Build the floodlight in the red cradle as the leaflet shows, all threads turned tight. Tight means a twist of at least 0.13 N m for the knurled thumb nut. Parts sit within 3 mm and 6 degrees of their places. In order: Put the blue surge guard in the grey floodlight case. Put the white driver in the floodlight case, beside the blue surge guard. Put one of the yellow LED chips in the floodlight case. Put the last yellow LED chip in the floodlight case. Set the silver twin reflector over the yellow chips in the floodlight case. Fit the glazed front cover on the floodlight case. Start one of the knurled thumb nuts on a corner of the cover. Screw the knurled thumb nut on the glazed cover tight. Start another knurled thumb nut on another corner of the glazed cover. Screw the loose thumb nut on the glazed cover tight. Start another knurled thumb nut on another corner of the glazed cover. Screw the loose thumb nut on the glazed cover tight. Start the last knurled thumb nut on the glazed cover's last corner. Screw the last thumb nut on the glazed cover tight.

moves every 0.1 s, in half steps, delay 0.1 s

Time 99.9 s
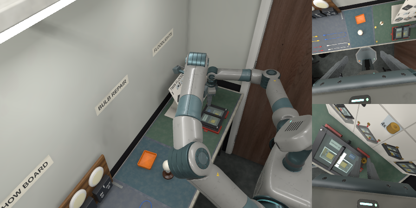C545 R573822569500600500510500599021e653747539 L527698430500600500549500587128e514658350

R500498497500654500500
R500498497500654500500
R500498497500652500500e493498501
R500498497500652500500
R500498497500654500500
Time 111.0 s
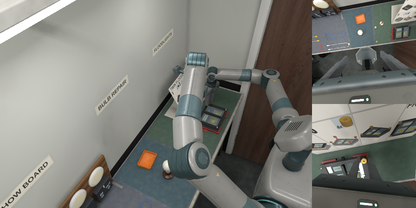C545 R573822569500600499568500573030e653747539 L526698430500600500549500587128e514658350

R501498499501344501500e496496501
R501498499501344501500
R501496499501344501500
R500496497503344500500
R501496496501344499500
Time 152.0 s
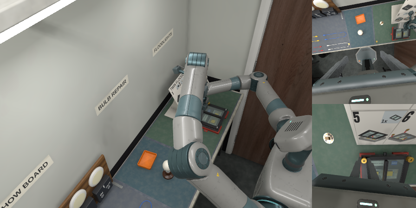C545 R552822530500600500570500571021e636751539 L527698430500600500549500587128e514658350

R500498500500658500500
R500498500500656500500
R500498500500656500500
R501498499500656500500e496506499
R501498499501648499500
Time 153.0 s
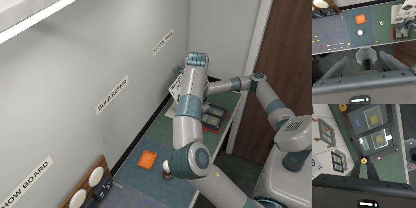C545 R551822530500600500551500414021e636752539 L526698430500600500549500587128e514658350

hold
hold
R501498499500502500510
R501498499500500500509
hold
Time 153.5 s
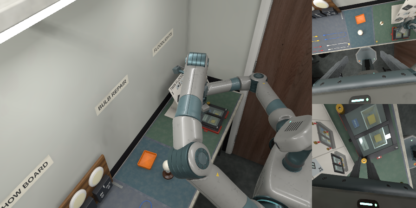C545 R551822530500600500549500413031e636752539 L526698430500600500549500587128e514658350

R500496497500480500500
R500496497500454500500
R500496497500416500500e496490501
R500496497500386500500
R500498497501366501500
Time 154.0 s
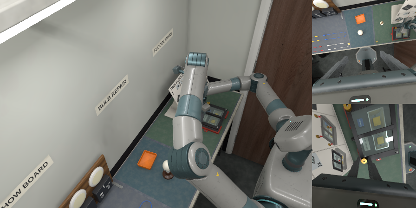C545 R551822530500600500571500429030e636751539 L526698430500600500549500587128e514658350

R501498496501356501500
R501498499501350501500
R501498499500348500500
R500498497501348499500e492496500
R500498497501348499500
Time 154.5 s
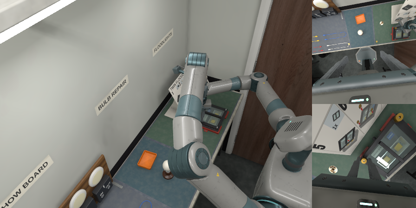C545 R551822530500600500600500510030e636751539 L527698430500600500549500587128e514658350

R500496497500348500500
R501496496500350500500e494494500
R501496499500350500500
R501498499501350501500
R501498499501348501500
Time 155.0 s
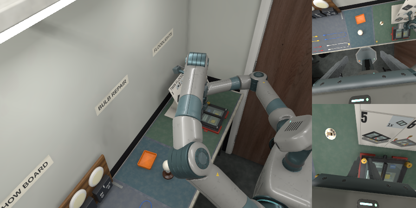C545 R551822530500600500543500590030e636750539 L527698430500600500549500587128e514658350

R501498496500348500500e499494501
R500498497500348500500
R500498497501350499500
R500496497501372501500
R501498496500404500483
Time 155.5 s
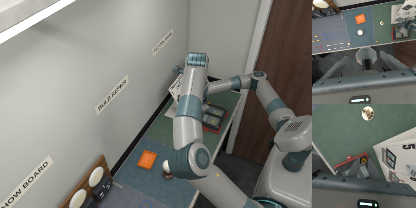C545 R551822530500600500437500578030e636749540 L526698430500600500549500587128e515659350

R503498497500440500500
R501498499
hold
hold
R501498499500518500500
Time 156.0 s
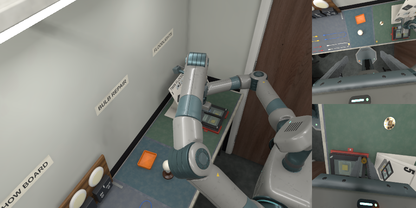C545 R551822530500600500414500552021e636749540 L527698430500600500549500587128e515659350

R501498499500548500500e497496500
R501498499500586500500
R501498499500616500500
R501498499500638500500
R501498499500648500500
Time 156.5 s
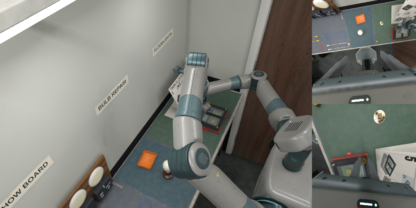C545 R551822530500600500439500579021e636749540 L526698430500600500549500587128e514658350

R501498499500652500500e497502500
R501498499500654500500
R501498499500654500500
R500496497500654500500
R500496497499654499500
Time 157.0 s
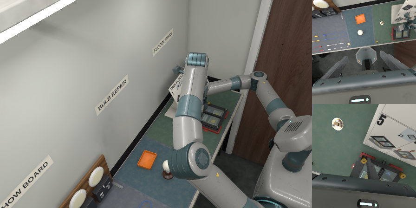C545 R551822530500600500535500594021e636750540 L526698429500600500549500587128e514659350

R500496497499654499500e494500500
R500496497500632500500
R500496497500600500500
R500496497500572500500
R500496497500558500500
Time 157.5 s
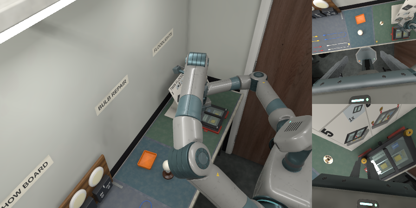C545 R551822530500600500597500526021e636750540 L527698430500600500549500587128e514659350

R500496497500544500500
hold
hold
R500498497500506500490
hold
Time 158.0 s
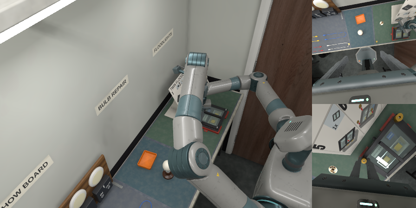C545 R551822530500600500600500499020e636751539 L527698430500600500549500587128e514659350

hold
hold
hold
R500498497501500501512
hold
hold
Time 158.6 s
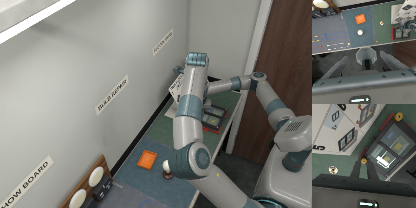C545 R551822530500600500600500498032e636751539 L526698430500600500549500587128e514659350

hold
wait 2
R500480497
R499462493
R490434470
R483416441500500500507
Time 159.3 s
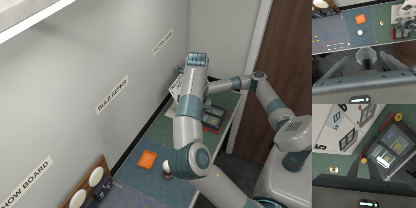C545 R551820530500600500600500498032e636750540 L526698430500600500549500587128e514659350

R471420397
R461434361e417480493
R452450339
R450456330
R450460327499494499500
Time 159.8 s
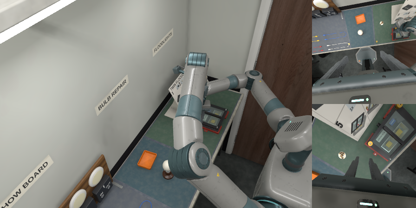C545 R544806507500600501600501498039e621746538 L526698429500600500549500587128e514659350

R450464324499486499500
R450470324499474499500
R447476324500460500500e352492442
R445482323500444500500e347488429
R444486324499430501500
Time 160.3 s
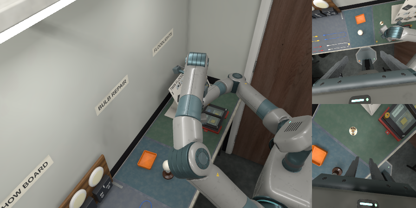C545 R535800477500600501600500509039e598745531 L527698430500600500549500587128e515658350

R444494324497412500500
R444498330497400500500
R447504339500390500500
R450510350500384500500
R454514363499382501500
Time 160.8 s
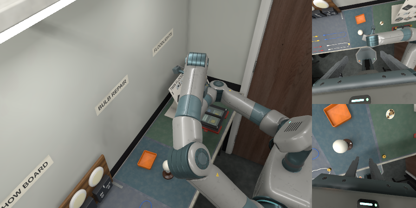C545 R522800441500600500573499569039e564744509 L526698429500600500549500587128e515658350

R458518375499380501500
R459520385499380501500
R461520392499380501500
R461520395499380501500
R462522397499380501500
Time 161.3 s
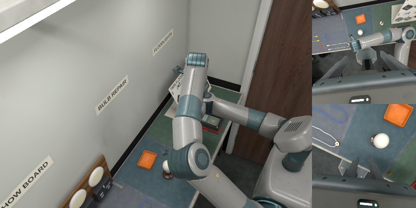C545 R513803417501600500499500600039e549746490 L526698429500600500549500587128e515658350

R464522398499380501500e451500411
R464522398500380503500e454498408
R464522398500380503500
R465526399500382503500
R466546409499394501500
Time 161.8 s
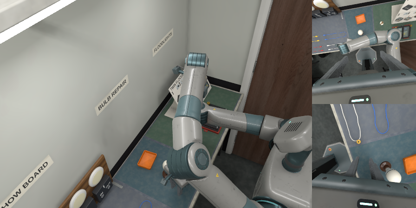C545 R507808399501600500432500574039e542746475 L526698429500600500549500587128e515658350

R473568425499410501500
R483578449499440501500
R493570473
R499550490500486503500
R501532499
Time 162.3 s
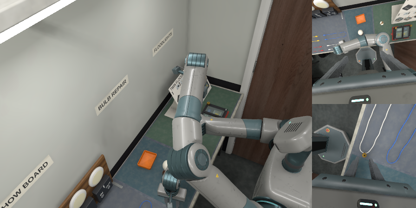C545 R501820385501600500404501527039e537753462 L526698429500600500549500587128e515658350

R503518500
hold
hold
hold
hold
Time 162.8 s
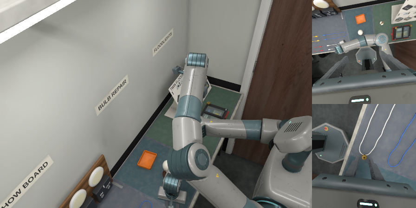C545 R501824384500600500403500524039e538755461 L526698429500600500549500587128e515658350

hold
R501498501
R503500503
hold
R503498503
R503498503
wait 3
R501510499
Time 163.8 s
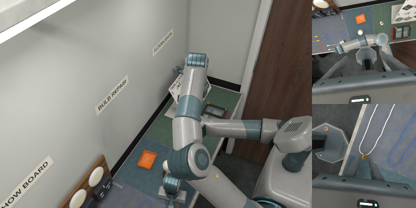C545 R501824385500600500403500524039e538755462 L526698429500600500549500587128e515658350

R503522497
R503532497
R501534499
R500528500500500500500
R503520500
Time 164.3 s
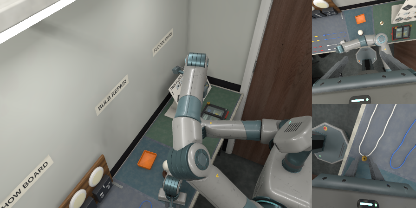C545 R501829385500600500403500524039e538758461 L526698429500600500549500587128e515658350

R503510500
R503506500
hold
hold
hold
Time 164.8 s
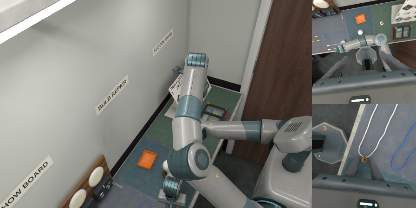C545 R501832385500600500403500524039e538760461 L526698429500600500549500587128e515658350

R503498500500500500475
hold
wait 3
R500498500500500500492
hold
hold
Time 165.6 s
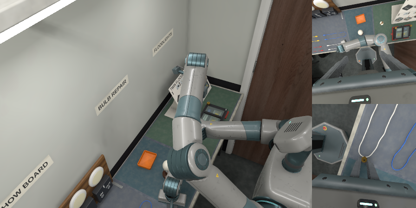C545 R501832385500600500403500524020e538760461 L526698429500600500549500587128e515658350

R503498500
hold
hold
R503480500
R503458500
R501414501
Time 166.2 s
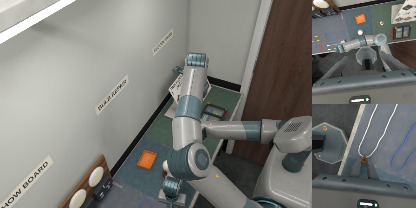C545 R501830384500600500403500524020e538759461 L526698429500600500549500587128e515658350

R507382507500498500500e494430514
R525378540500486500500e506426548
R551396579500472500500e524438589
R575434620500458500500e546464629
R589464646500450500500e566482652
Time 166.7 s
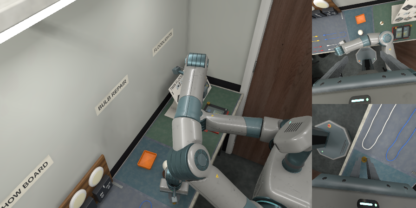C545 R505811391499600500401499516020e539748467 L526698429500600500549500587128e514658350

R597486660501444499500e583494660
R600496663501442499500e597496660
R601498664503442497500
R601500664501442499500
R601500664500442497500
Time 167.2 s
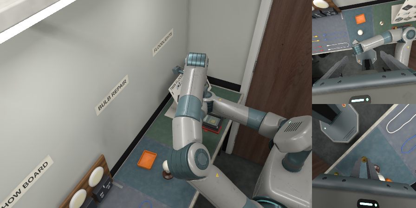C545 R523808422499600500402499479020e554745497 L526698429500600500549500587128e514658350

R601500664500442497500
R603502663501442499500
R603500663501442499500
R601500662501442499500
R601498662501442499500
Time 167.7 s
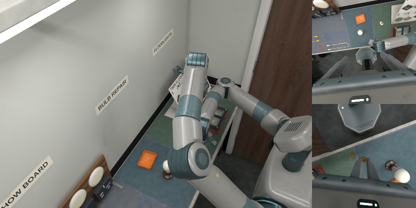C545 R542808455499600499418499443020e584746524 L526698430500600500549500587128e515658350

R600500660501442499500e701490571
R599498662503442500500e703484554
R599498662503442500500
R597498660503444500500
R594498654501444499500
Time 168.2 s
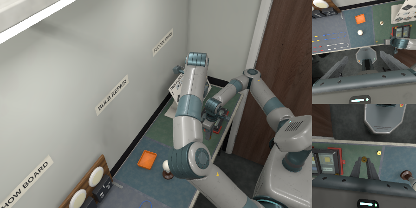C545 R562808487500600499446499416020e625744539 L527698430500600500549500587128e514658350

R590498645501448499500
R575500618501456499500
R556502588503466500500
R535504555503478500500
R521504533
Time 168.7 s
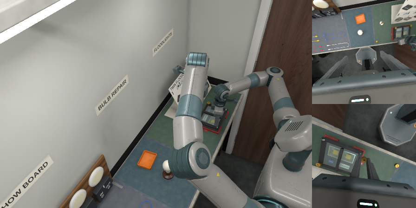C545 R577809513500600500476500403020e658742539 L527698430500600500549500587128e514658350

R510504516
hold
R503500500500498500500
hold
hold
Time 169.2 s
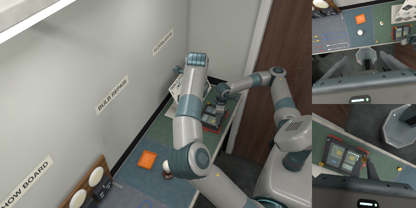C545 R578810515500600500478500402020e660742538 L526698430500600500549500587128e514658350

hold
R500498497
hold
R499498496
R499498493
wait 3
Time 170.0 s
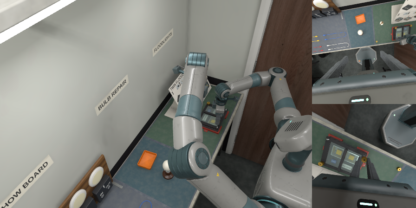C545 R578810515500600500478500402020e660742538 L527698430500600500549500587128e514658350

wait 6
R500508497
R500522497
R500538497
R500546497
R501542499
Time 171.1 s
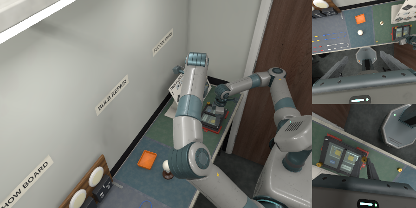C545 R578813515500600500478500402020e660743538 L527698430500600500549500587128e514658350

R500534497
R501522499
R500514497
R500508497
hold
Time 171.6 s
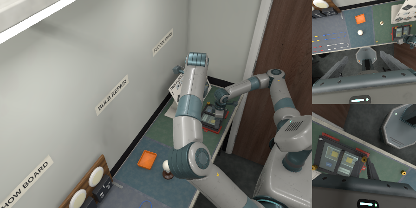C545 R578820515500600500478500402020e660745538 L527698430500600500549500587128e514658350

hold
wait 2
R501500499
R501504499500504500500
R500504500500528500500
R500502500500558500500e499494501
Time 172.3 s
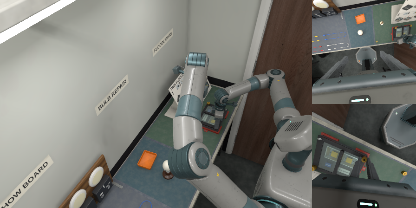C545 R578821515500600500478500402020e659746538 L527698430500600500549500587128e514658350

R501500501501596501500
R504498501501624501500
R504498501500640500500
R506498500500648500500
R506498500500652500500
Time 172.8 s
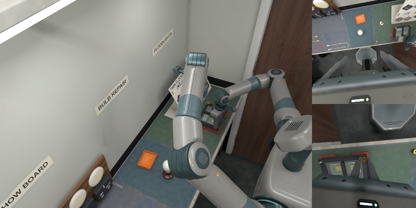C545 R578822515500600500426500433020e660745538 L527698430500600500549500587128e514658350

R507498499500654500500
R506498497500654500500
R507498496500654500500e499500499
R506498494500654500500e500498500
R504498493500654500500e501494501
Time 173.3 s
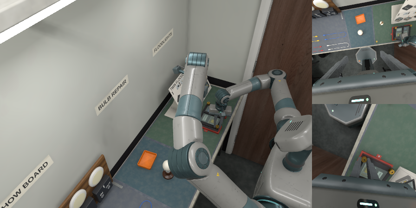C545 R580822516500600500408500540020e662746538 L527698430500600500549500587128e514658350

R504498493500654500500
R503498492500654500500
R500498492500654500500
R500498492499654501500
R497498492499654501500
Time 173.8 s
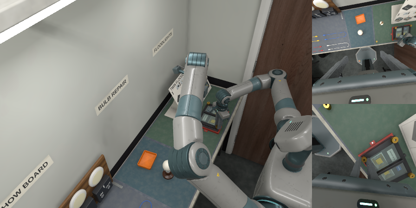C545 R580822515500600501478499598020e662746538 L527698430500600500549500587128e514659350

R497498492499654501500
R496498493499652501500
R496498493499652501500e492502500
R494498494500654500500e494498503
R493498496500654500500
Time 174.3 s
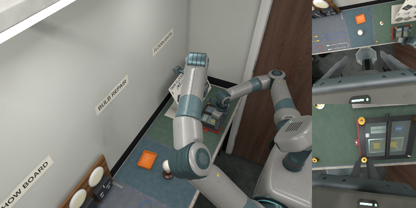C545 R580822513500600500573500568020e661747538 L527698430500600500549500587128e514659350

R494498497500654500500
R493498499501654501500
R494498500501654501500
R494498500501648501500
R496498501501622501500
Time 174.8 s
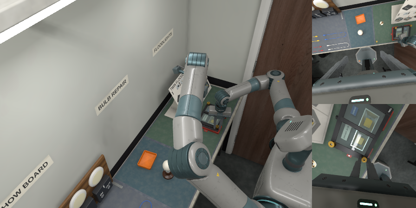C545 R579822513500600500592500461020e659748538 L526698430500600500549500587128e514658350

R497498500501588501500e499498501
R500498500501550501500
hold
hold
R501498499500504500500
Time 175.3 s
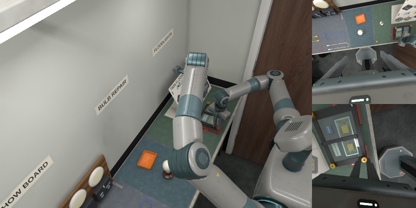C545 R578822514500600500563500423020e659748538 L526698430500600500549500587128e514658350

hold
hold
R501498499500500500510
hold
hold
